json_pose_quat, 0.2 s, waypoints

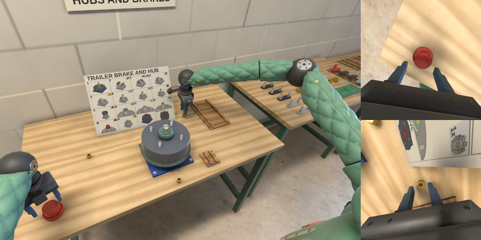R 903 49 47, 0 0 -100, 100 -5 0, 35. L 550 707 76, 0 0 -100, 40 -92 0, 66. Base. Camera 99 456 757, 68 -33 -66, -39 -92 6
{"right": {"position": [0.903, 0.049, 0.047], "rotation": [0.001, -0.725, -0.688, 0.001], "gripper": 0.035}, "left": {"position": [0.550, 0.707, 0.076], "rotation": [0.002, -0.979, -0.204, 0.000], "gripper": 0.066}, "base": [0.000, 0.000, 0.000]}

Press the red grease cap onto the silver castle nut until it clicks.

{"right": {"position": [0.904, 0.049, 0.047]}, "left": {"position": [0.553, 0.707, 0.074]}}
